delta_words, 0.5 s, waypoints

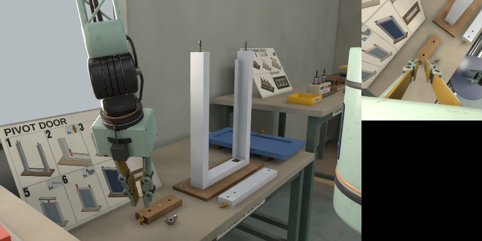R -106 368 736, 8 93 35, 98 -1 -19, 22. Base. Camera 455, 0 23 97, 100 1 0

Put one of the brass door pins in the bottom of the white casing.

R left 3 down 10 tipleft 1 B500500500
